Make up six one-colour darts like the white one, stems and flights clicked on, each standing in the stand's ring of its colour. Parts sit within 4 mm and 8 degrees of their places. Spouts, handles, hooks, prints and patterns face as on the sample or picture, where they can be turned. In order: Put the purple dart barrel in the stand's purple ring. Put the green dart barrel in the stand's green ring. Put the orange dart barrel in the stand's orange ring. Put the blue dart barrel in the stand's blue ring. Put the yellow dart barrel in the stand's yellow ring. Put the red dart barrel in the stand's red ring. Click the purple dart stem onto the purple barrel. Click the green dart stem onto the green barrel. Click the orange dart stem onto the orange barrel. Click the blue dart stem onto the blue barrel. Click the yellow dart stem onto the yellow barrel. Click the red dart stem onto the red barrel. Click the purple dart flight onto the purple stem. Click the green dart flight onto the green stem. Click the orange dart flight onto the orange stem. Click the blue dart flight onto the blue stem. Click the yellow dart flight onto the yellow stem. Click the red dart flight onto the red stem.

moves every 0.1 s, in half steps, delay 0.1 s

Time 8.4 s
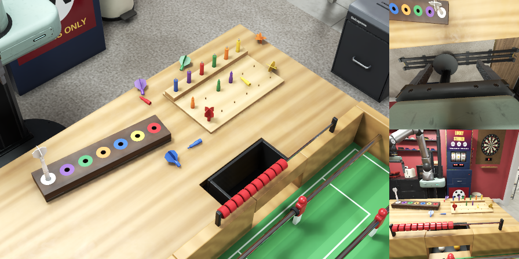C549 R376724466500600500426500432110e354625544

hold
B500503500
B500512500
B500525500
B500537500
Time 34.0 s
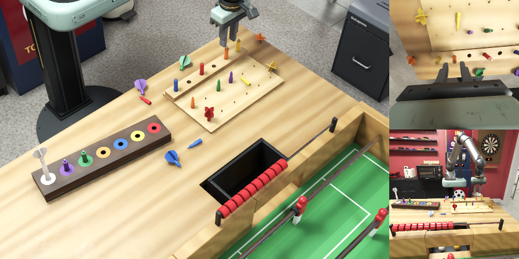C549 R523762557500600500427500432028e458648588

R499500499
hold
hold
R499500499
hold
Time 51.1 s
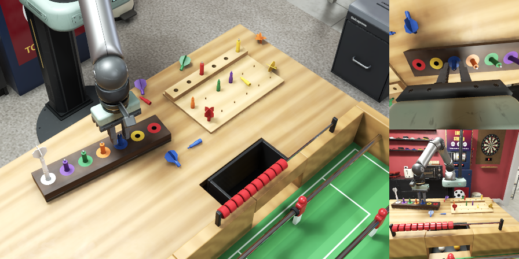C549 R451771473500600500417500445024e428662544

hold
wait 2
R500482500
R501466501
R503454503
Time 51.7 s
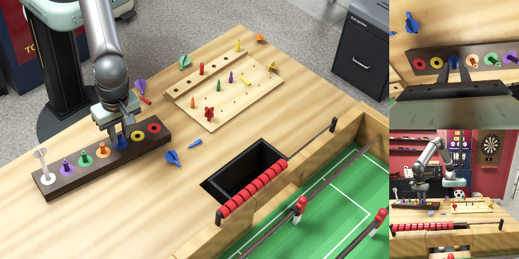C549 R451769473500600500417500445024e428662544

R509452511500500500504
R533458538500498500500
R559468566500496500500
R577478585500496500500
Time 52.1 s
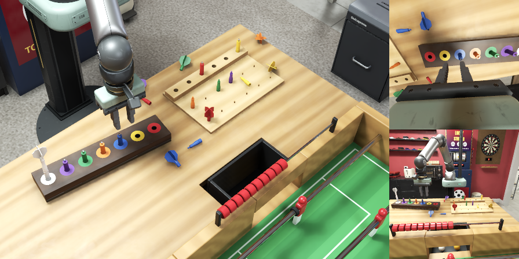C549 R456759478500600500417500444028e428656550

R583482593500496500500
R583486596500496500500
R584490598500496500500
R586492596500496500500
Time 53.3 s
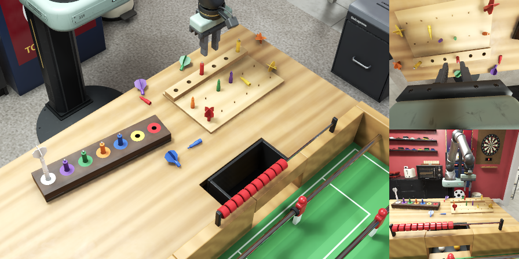C549 R511755542500600500423500436028e449644582

R584512595
R572516581500496500500
R557518565
R536524543
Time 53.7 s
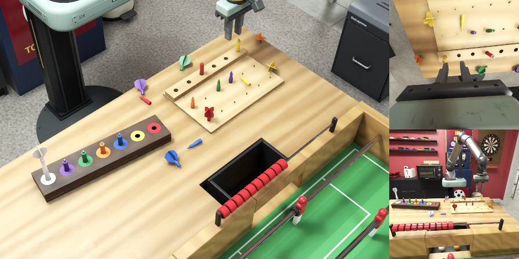C549 R528758561500600500426499433028e458648590

R518526522501498499500
R507516507
hold
hold
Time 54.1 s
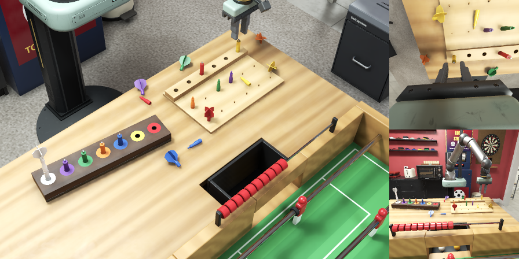C549 R531762566500600500426500432028e463651592

hold
R500514500
R501528499
R501536499
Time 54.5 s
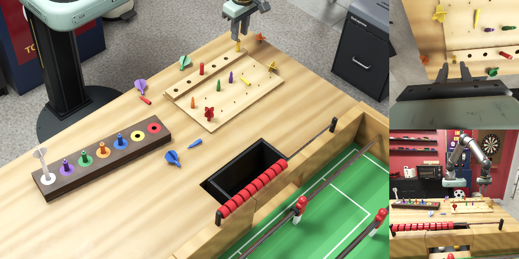C549 R531764566500600500426500432028e463651592

R500532500
R499526501
R500518500
R500510500
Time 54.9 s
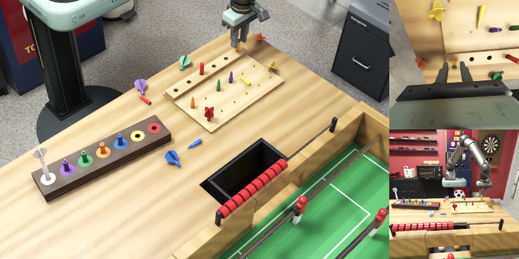C549 R532771566500600500426500432028e466655591

R500506500
hold
hold
R500500500499500501472
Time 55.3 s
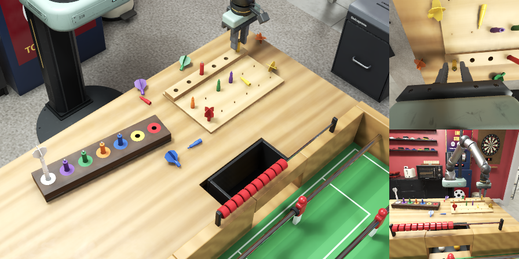C549 R532772566500600500426500432028e466655590

hold
R500500500500500500500
hold
hold
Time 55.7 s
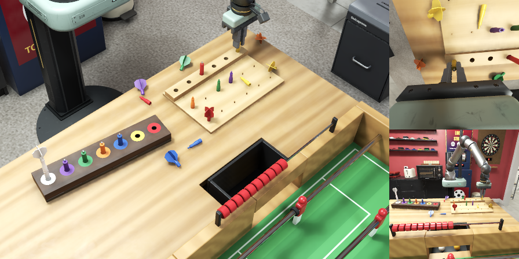C549 R532772566500600500426500432010e467656591

hold
R500484500
R499466499
R489452488
R479448473
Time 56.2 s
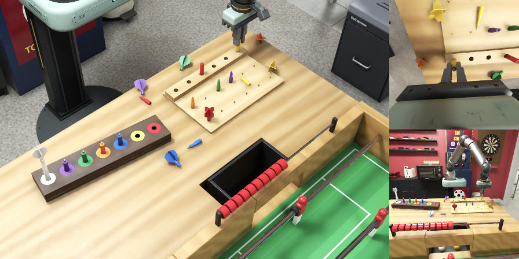C549 R531768566500600500426500432010e465654591

R456450447500502500500
R435456423500504500500
R424462408500506500500
R420472404500506500500
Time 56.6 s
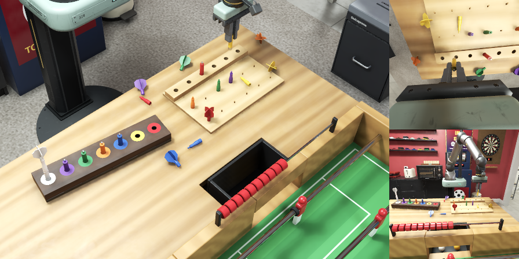C549 R525759557500600499426500433010e456647588

R418478402500504500500
R417484401501504501500
R420488401500506500500
R420492401499506501500
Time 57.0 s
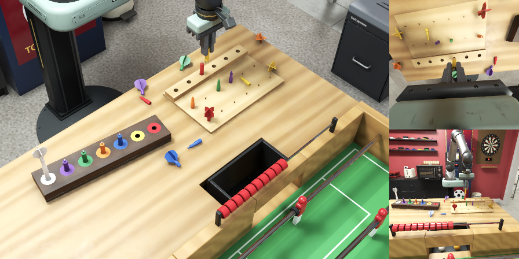C549 R505752533500600500423500436010e446643580

R418496402499504501500
R417500401500504500500
R418504399500506500500
R420508401500506500500
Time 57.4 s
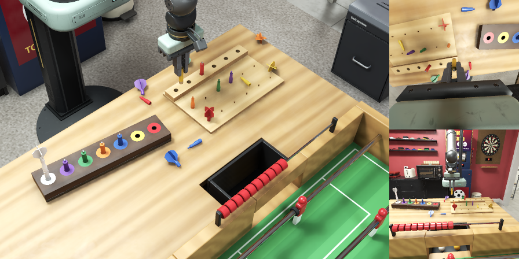C549 R487751511500600500421500439010e439644571

R418516402500506500500
R420520404
R432526417497504500500
R447532436497504500500
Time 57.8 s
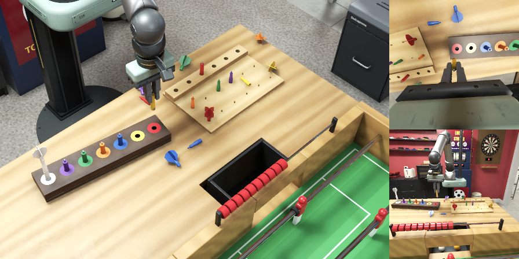C549 R469754489500600500418500442010e433650558

R467536462
R485534481500502500500
R497520494
hold
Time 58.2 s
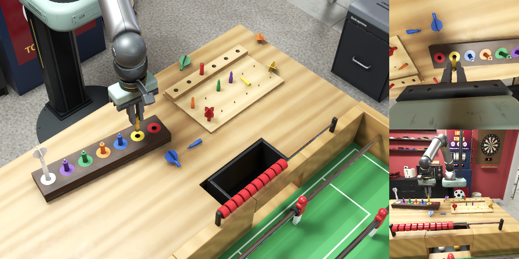C549 R461762480500600500417500444010e432656551

hold
hold
hold
R500504500
R500508500
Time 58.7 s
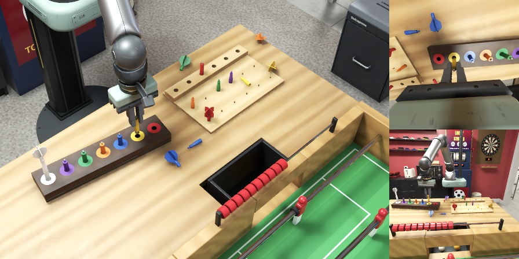C549 R461762479500600499417500444010e432656551

R500512500
R500512500
R500512500
R500512500
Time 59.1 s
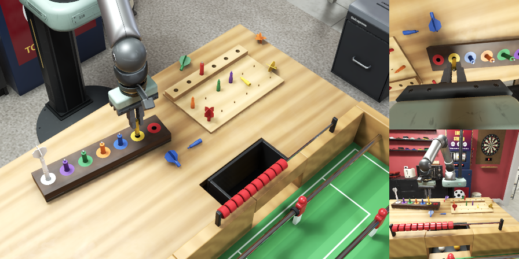C549 R461765479500600500417500444010e432657550

R500512500
R500510500
R500510500
R500512500
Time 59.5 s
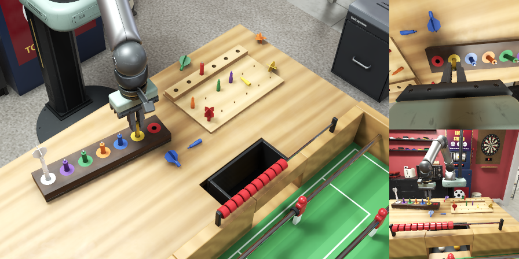C549 R461767479500600500417500444010e432659549

R500512500
R500510500
R500510500
R500512500500500500514
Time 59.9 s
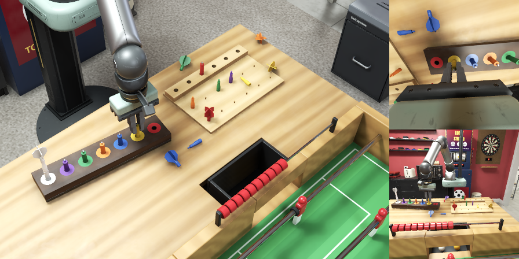C549 R461769479500600500417500444010e433660548

R500508500
hold
R500500500
hold
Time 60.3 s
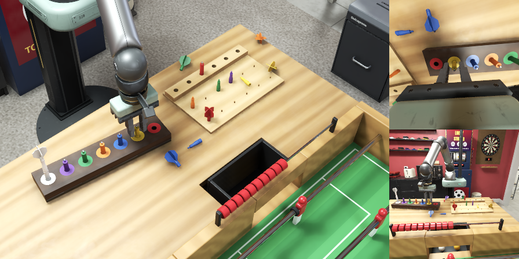C549 R461771479500600500417500444024e433661548

hold
hold
hold
hold
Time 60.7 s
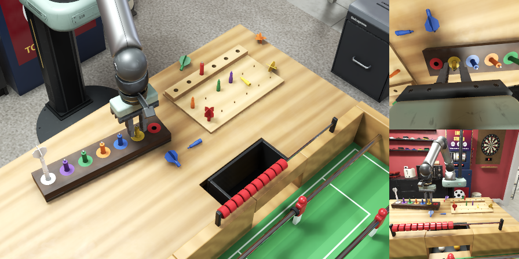C549 R461771479500600500417500444024e433661548

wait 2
R500484500
R500468500
R501456501
R506452508500500500504
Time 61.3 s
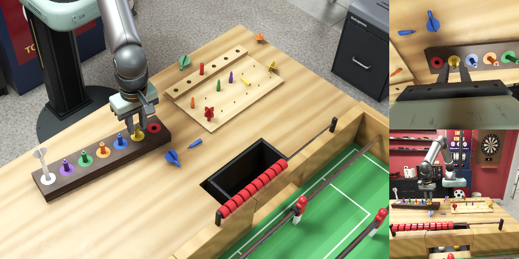C549 R461768479500600499417500444024e432659549

R523454534500498500500
R543462563500496500500
R561472585500494500500
R569480594501494501500
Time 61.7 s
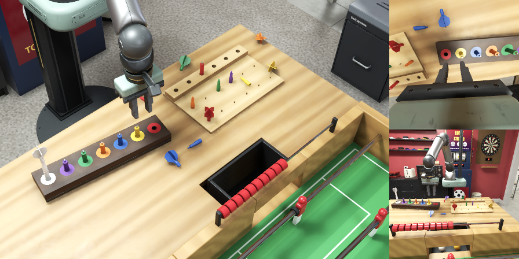C549 R466758487500600499418500443028e433652556

R572486600501492501500
R572490600500492500500
R572496600500492500500
R573502601500492500500
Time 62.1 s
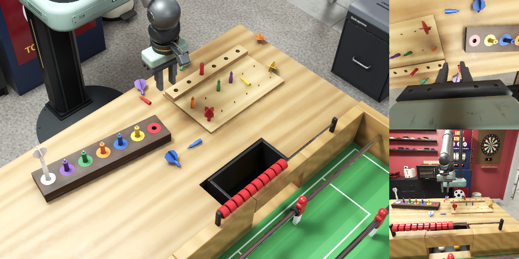C549 R481755508500600499421499439028e438645569

R573506601503494500500
R569510597503494500500
R558518582500494500500
R546522566500494500500
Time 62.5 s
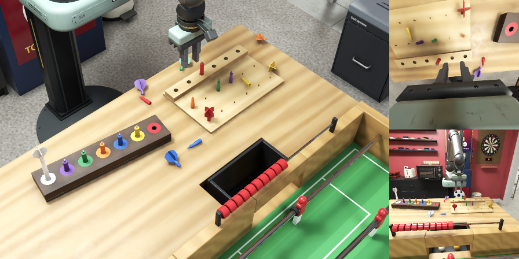C549 R497756530500600500424500435028e444642578

R528528541500496500500
R514528518
R504518504
hold
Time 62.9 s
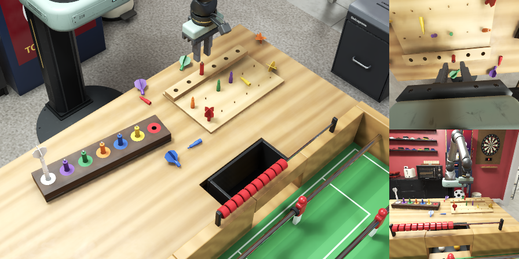C549 R504762540500600500426499433028e449644581

hold
hold
R499514501
R499528501
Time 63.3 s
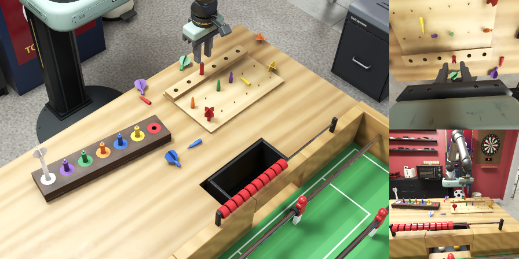C549 R504762540500600500426500433028e449644581

R500534500
R500532500
R500526500
R500518500
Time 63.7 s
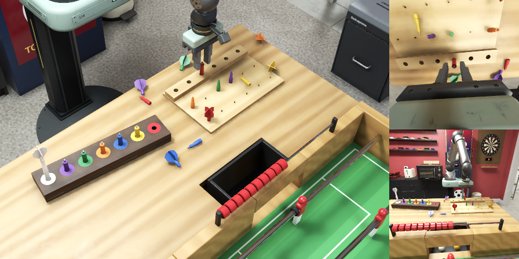C549 R504769540500600500426500433028e451647579

R500510500
R500506500
hold
hold
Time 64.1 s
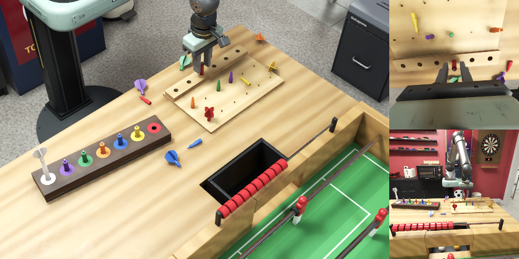C549 R504772540500600500426500433028e453649578

R500500500500498500472
hold
hold
hold
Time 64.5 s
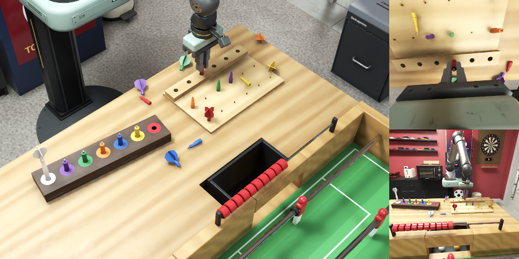C549 R504772540500600500427500432010e453649578

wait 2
R500484500
R499468499
R494456492500502500500
R488454478
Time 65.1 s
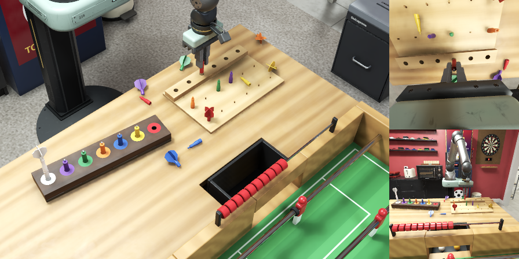C549 R504768540500600500427500432010e451647579

R469456451500504500500
R453460423500506500500
R444468407501508499500
R440478400500508500500
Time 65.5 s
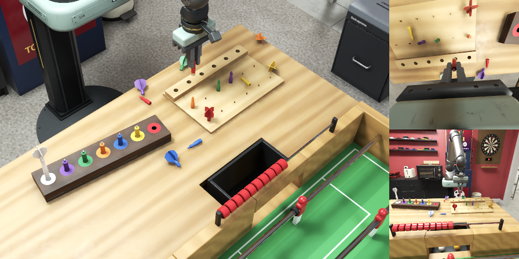C549 R496758527500600500424500435010e445644577

R437486397500508500500
R438494396500508500500
R438502396500508500500
R440508400500508500500
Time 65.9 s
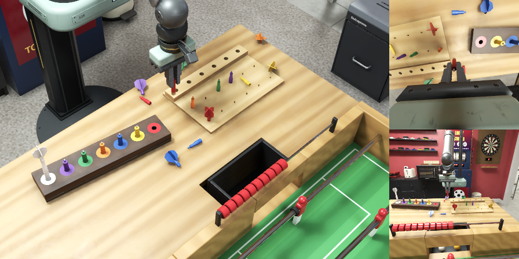C549 R483755504500600500420500440010e439646567

R447516415499508501500
R461522435499506501500
R478528461499504499500
R489528482
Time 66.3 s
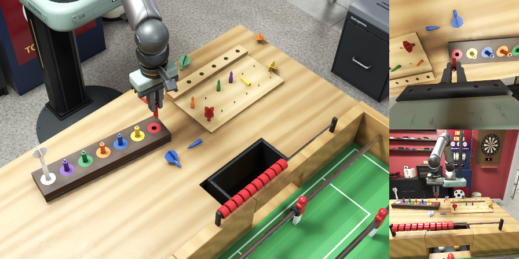C549 R473759488500600500417500444010e436653557

R497516494
R500506500
hold
hold
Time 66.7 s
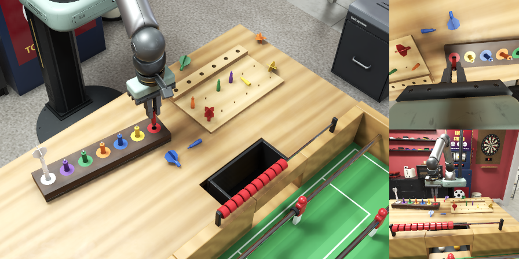C549 R472762486501600500417500444010e436655554

hold
R500504500
R500508500
R500512500
R500512500
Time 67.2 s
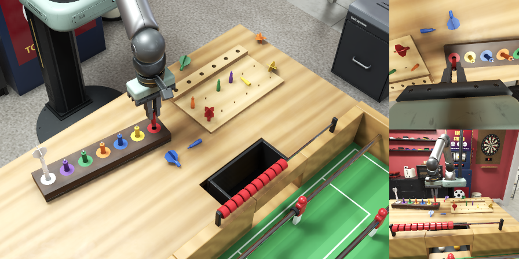C549 R472764486500600500417500444010e436656554

R500512500
R500510500
R501510501
R501510501
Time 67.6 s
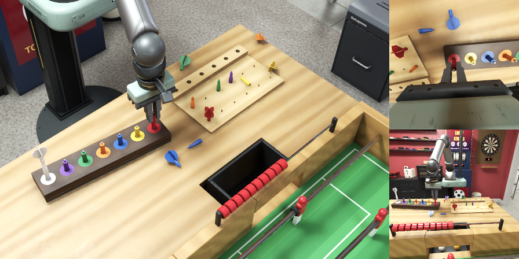C549 R472766486501600500417500444010e437657553

R500512500
R500512500
R500512500
R500512500
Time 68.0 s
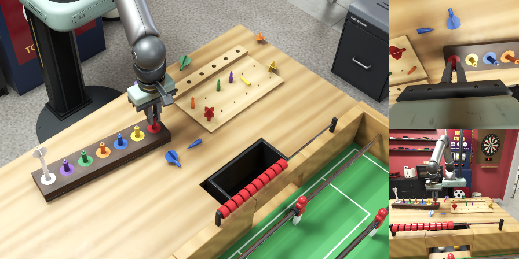C549 R472769486501600500417500444010e437658552

R500512500
R500510500500500500514
R500506500
hold
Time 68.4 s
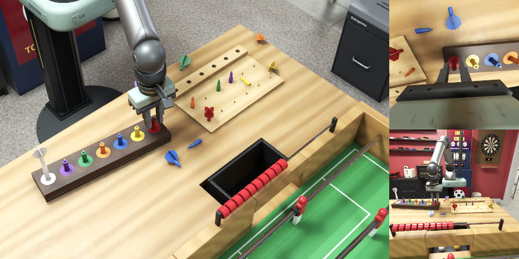C549 R472771486501600500417500444024e438659551

hold
R500484500
R500468500
R501456501
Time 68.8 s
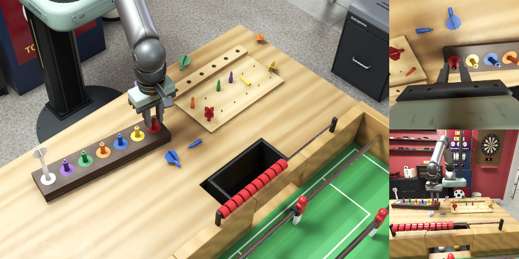C549 R472769486501600500417500444024e437659552

R506452505
R530458527501498501500
R556468551501496501500
R576478568499494501500
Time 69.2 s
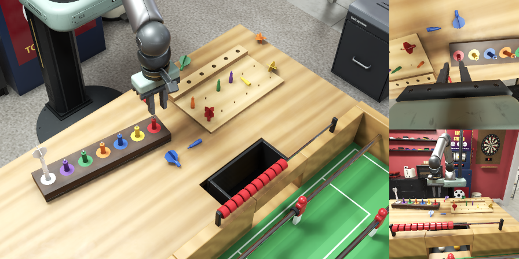C549 R476759490500600500418500443024e437654556

R583484578499494501500
R591490582500494500500
R592498583501492499500
R589504583500492500500
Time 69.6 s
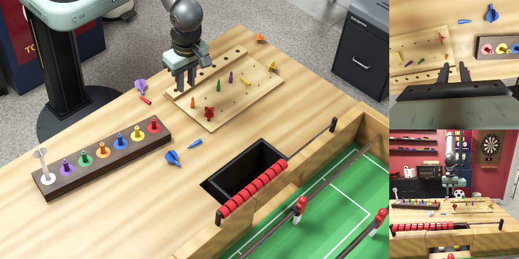C549 R495756508500600500420500439024e444651566

R589508583500492500500
R591514582500492500500
R586520578500494500500
R571526567500494500500
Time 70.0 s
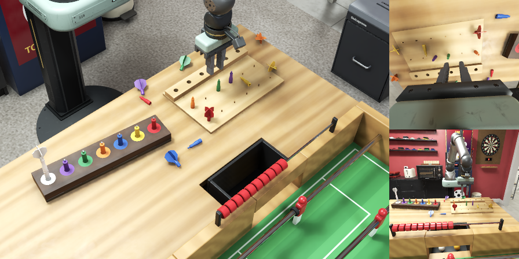C549 R514759526500600500424499435024e453652573

R555530550501494499500
R533532529
R516532515
R504518504
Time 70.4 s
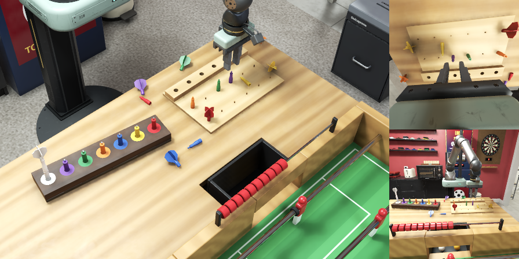C549 R525765536500600500426500433024e461657577

R500506500
hold
hold
R499512499
R500522500
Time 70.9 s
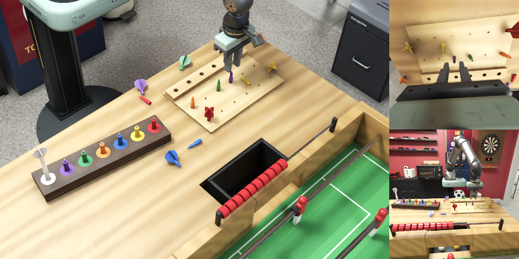C549 R525767536500600500426500433024e462658577

R500526500
R500524500
R500522500
R500518500
